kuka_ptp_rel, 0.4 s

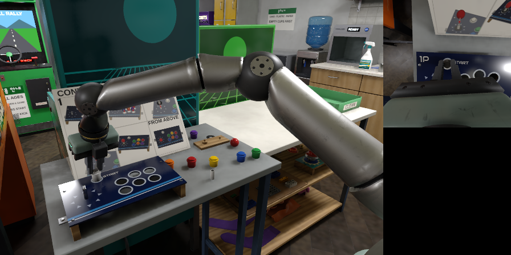R joints -12 52 49 66 -55 64 -125, 637 388 90, 35 5 -94, 13 -99 0, 17. Torso joints 451. Base. Camera -17 490 456, 78 -50 -38, -54 -84 -1

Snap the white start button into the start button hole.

PTP_REL {A1 0.36, A2 1.08, A3 0.00, A4 1.46, A5 -1.49, A6 -1.60, A7 1.44}
GRIP(0.0)
